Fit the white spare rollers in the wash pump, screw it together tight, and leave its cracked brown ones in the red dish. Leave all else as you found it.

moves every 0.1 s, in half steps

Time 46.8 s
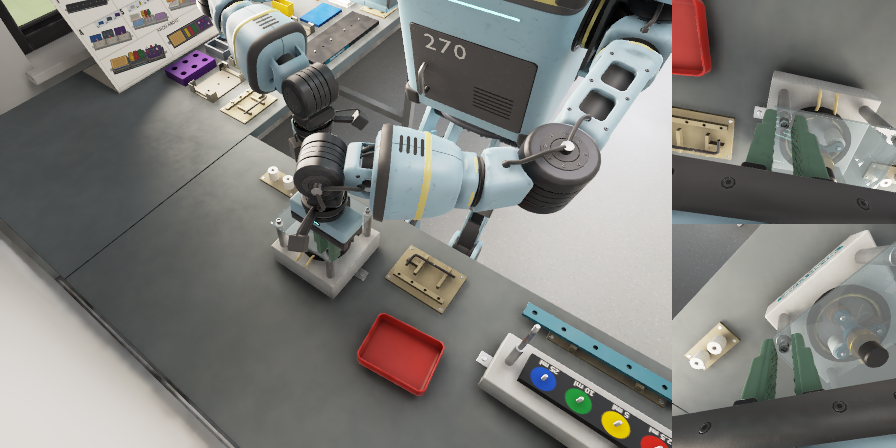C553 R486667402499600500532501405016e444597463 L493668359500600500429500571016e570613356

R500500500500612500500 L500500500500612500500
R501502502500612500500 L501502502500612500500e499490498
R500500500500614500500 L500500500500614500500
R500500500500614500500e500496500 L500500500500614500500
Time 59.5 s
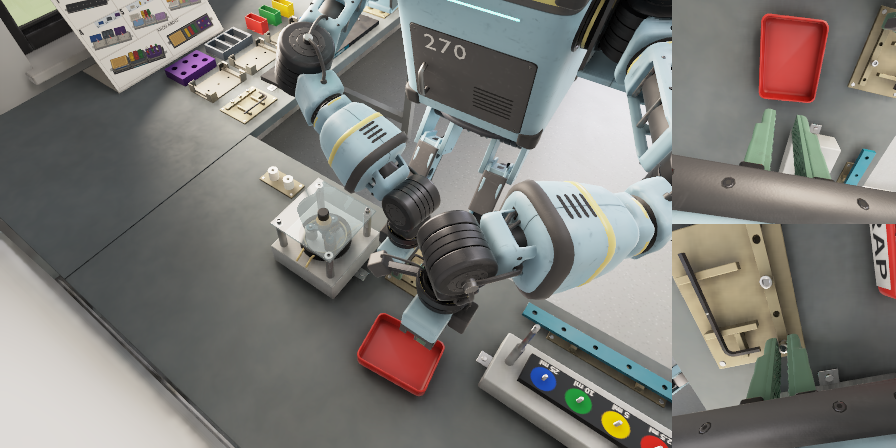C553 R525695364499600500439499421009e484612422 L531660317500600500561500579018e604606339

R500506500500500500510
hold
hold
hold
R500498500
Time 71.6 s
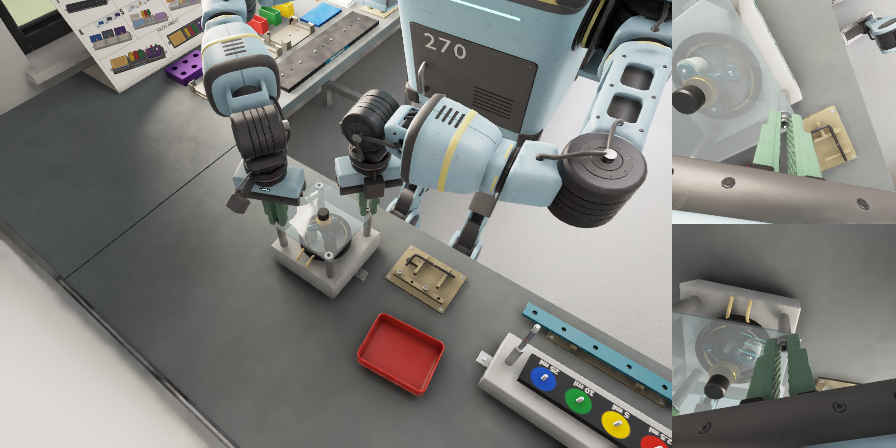C553 R467668378499600500401499513009e451593450 L511668382500600500596500529008e580612349

R500498500501388502500 L498500501500386500500e500506500
R500498500501386502500 L498500501500388500500
R500498500500388500500 L498500501500388500500
R500498500502388499500e500502500 L498500501500388500500
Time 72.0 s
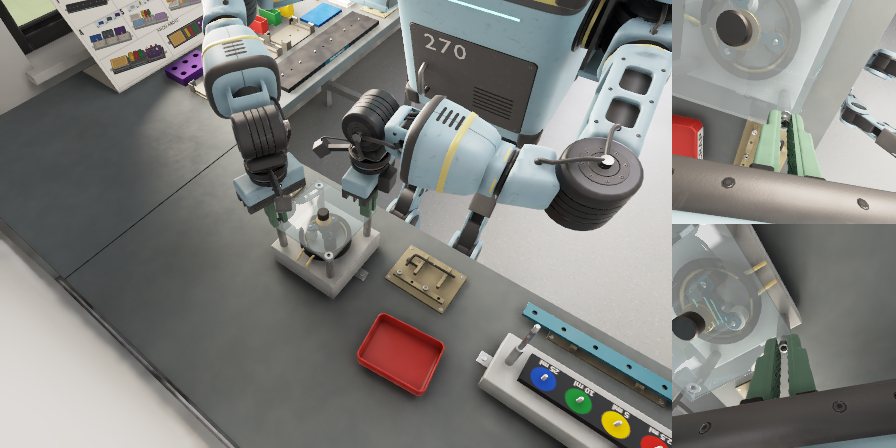C553 R467668378499600500425499433009e451596451 L511668382500600500540500591008e580614349

R500498500502388499500 L498500501500388500500e501508502
R500498500500388500500 L498500501500388500500
R500498500500386500500 L498500501500386500500
R500498500502386499500 L498500501501386502500e503512501
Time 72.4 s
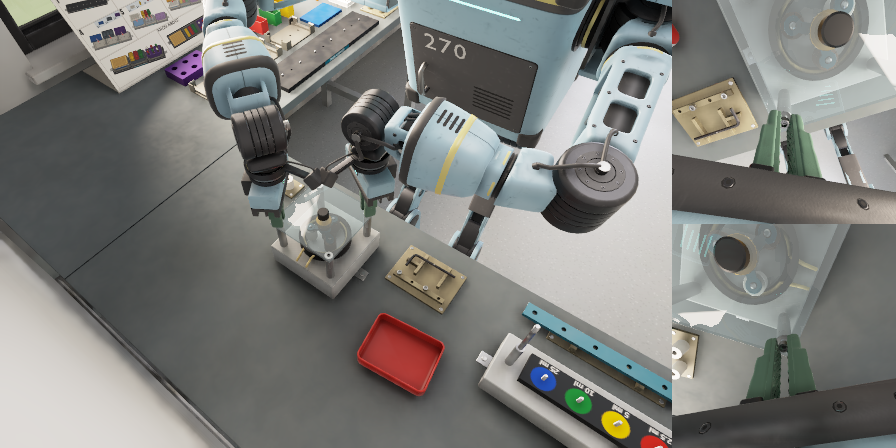C553 R467668378499600500502500400009e451596451 L511668383501600500457500590008e580616350

R500498500502388499500 L500500500501388502500
R500498500500388500500 L500500500500388500500
R500498500500388500500e500498500 L500500500500388500500
R500498500500386500500 L500500500500386500500
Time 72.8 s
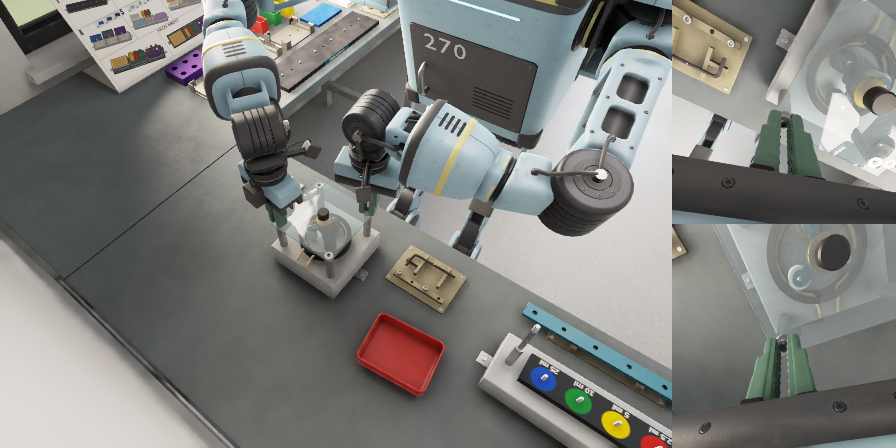C553 R467668378499600500577501436009e451597451 L511668383500600500404500527008e581620350

R500498500500388500500 L500500500500388500500e499512503
R500498500502388499500 L500500500500388500500
R500498500500410500500 L500500500500410500500
R500498500500454500500 L500500500500454500500
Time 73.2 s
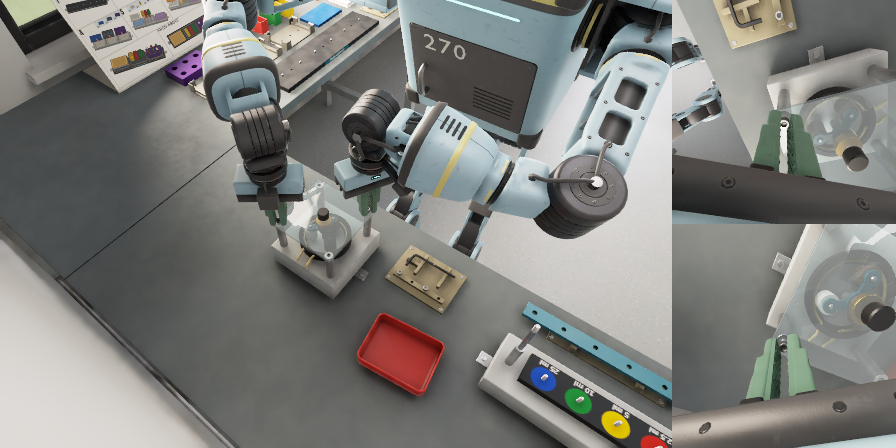C553 R467667378499600500600501503009e450598451 L511668383500600500410500457008e581623351

hold
R500498500500498500500 L500500500500498500500
hold
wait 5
R500496500500500500510 L500500500500500500510
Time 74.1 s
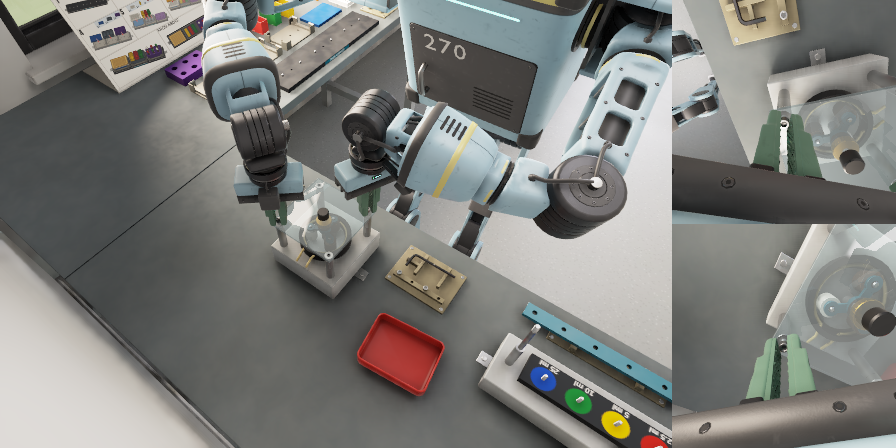C553 R467667378499600500600501505009e450599451 L511668383500600500411500455008e581623351

R500496500500500500507 L500500500500500500508
hold
R501502502
R501502502500522500500 L500500500500522500500
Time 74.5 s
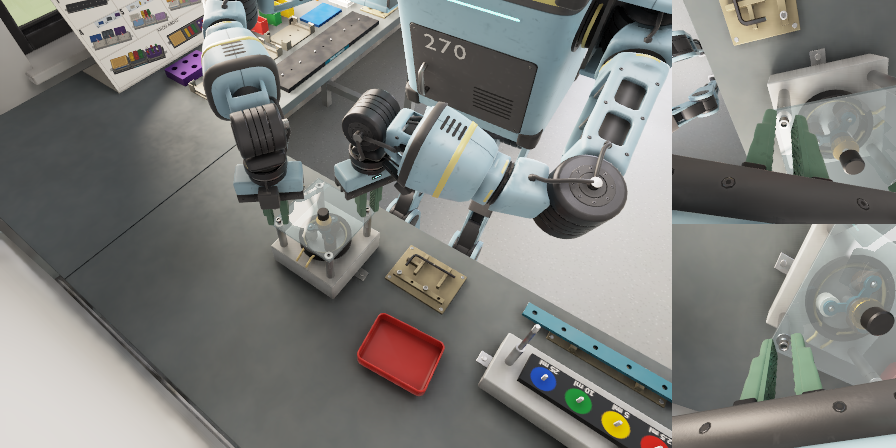C553 R467667378499600500600501503016e450598451 L511668383500600500410500457016e581623351

R500502500500566500500e502492499 L500500500500566500500
R500500500500600500500 L500498500500600500500
R500500500500612500500 L500500500500612500500e499478494
R500502500500614500500 L500500500500612500500
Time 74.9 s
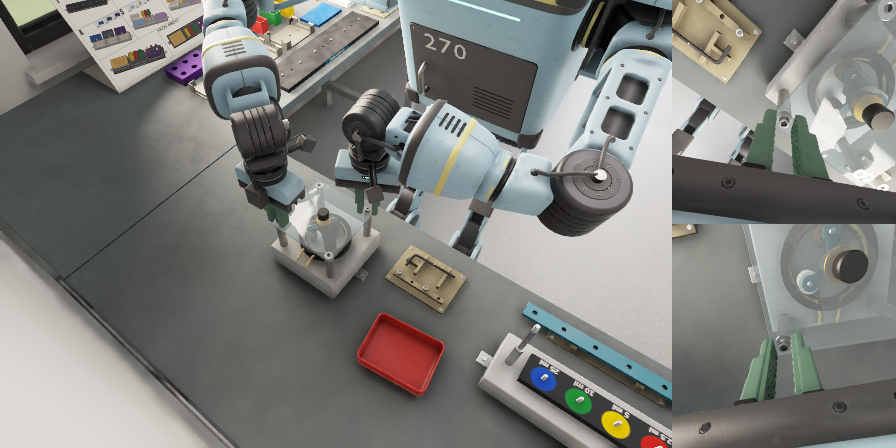C553 R467667378499600500575501434016e451597451 L511668383500600500404500529016e581620351

R500500500500612500500 L500500500500612500500
R500498500500612500500 L500498500500612500500
R500500500500612500500e502490499 L500500500500614500500e500482496
R500500500500612500500 L500500500500614500500
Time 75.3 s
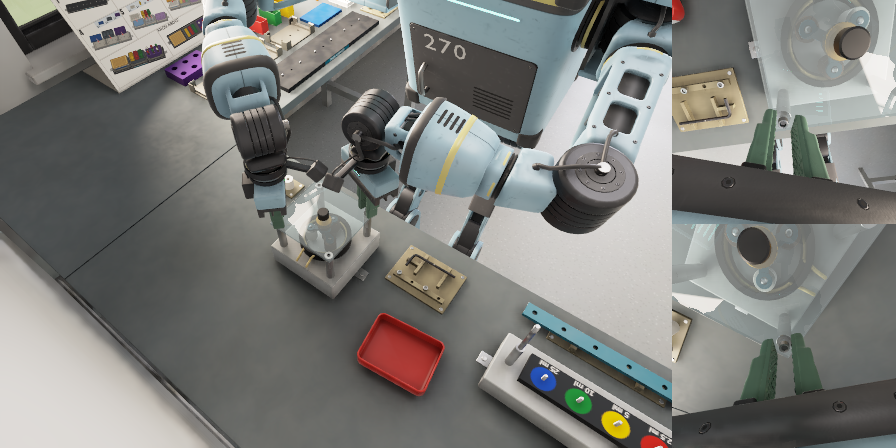C553 R467667378499600501500501400016e451596451 L511668383500600500459500591016e580617350

R500498500500614500500 L500500500500612500500
R500500500500614500500 L500500500500612500500
R500500500500612500500 L500500500500612500500e501484497
R500500500500612500500 L500500500500614500500
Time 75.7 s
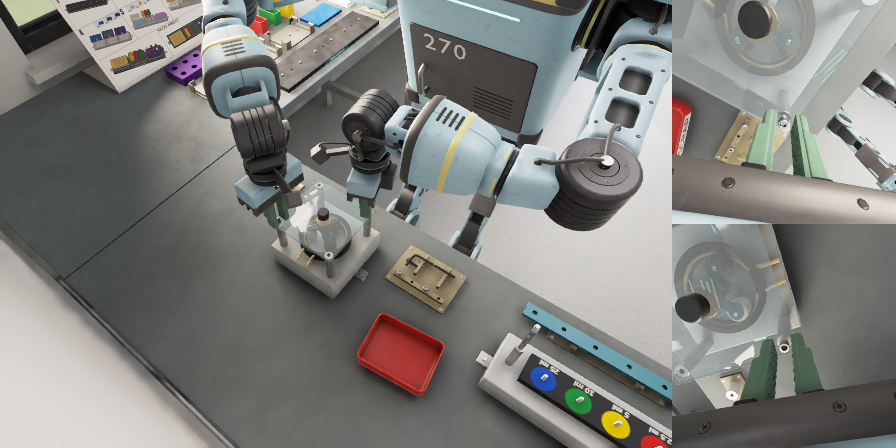C553 R467667378499600501424500435016e451595450 L511668383500600500542500591016e580614349

R500500500498612501500 L500500500500614500500
R500502500500612500500e502490499 L500500500500612500500
R498500501500614500500 L500500500500612500500
R500498500500614500500 L500500500500612500500e499486498
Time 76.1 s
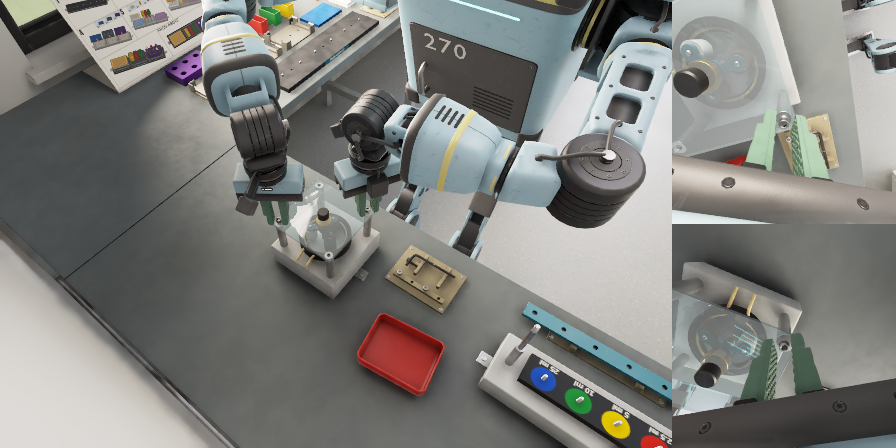C553 R467667378499600500401499515016e451594450 L511668383501600500596499527016e580612349

R500500500500612500500 L500500500500612500500
R500500500500612500500 L500498500500612500500
R500500500500612500500 L500500500500612500500
R500500500500612500500e504486495 L500500500501614502500e501488497
